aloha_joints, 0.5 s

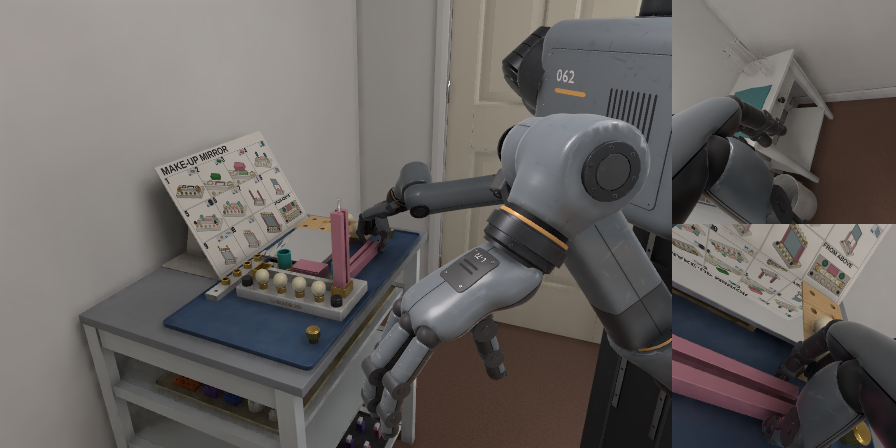R joints -44 15 20 117 2 -50 47, 233 -567 803, 3 -3 -100, 53 -85 4, 14, tips 16 25 123, 25 67 125, 6 44 69, -13 40 61. L joints 5 0 -12 140 -7 -109 9, 453 203 1042, 0 0 -100, -100 0 0, 96, tips 17 13 122, 29 -106 123, 6 -107 125, -18 -107 121. Torso joints 711. Camera 627 522 1346, -24 -89 -38, -96 28 -4
[0.095, 0.008, -0.209, 2.441, -0.125, -1.895, 0.166, 1.00, 0.017, 0.013, 0.122, 0.029, -0.106, 0.123, 0.006, -0.107, 0.125, -0.018, -0.107, 0.121, -0.771, 0.258, 0.350, 2.050, 0.027, -0.880, 0.822, 0.15, 0.016, 0.025, 0.123, 0.025, 0.067, 0.125, 0.006, 0.044, 0.069, -0.013, 0.040, 0.061, 0.711]

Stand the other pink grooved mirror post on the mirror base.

[0.095, 0.008, -0.209, 2.441, -0.125, -1.895, 0.165, 1.00, 0.017, 0.013, 0.122, 0.029, -0.106, 0.123, 0.006, -0.107, 0.125, -0.018, -0.107, 0.121, -0.796, 0.298, 0.377, 2.235, 0.072, -1.054, 0.835, 0.01, 0.018, 0.037, 0.120, 0.024, 0.056, 0.121, 0.006, 0.044, 0.064, -0.013, 0.041, 0.058, 0.711]
